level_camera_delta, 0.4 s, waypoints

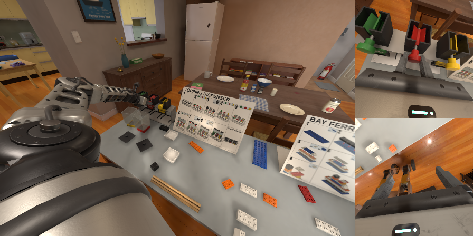R 347 318 -107, 0 100 0, 71 0 -71, 110. L -203 428 720, 38 64 67, 87 -1 -49, 30. Base. Head 45 38. Camera 579, 0 61 79, 100 0 0

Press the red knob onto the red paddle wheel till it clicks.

R500500500 L500500501500500500514 B500500500
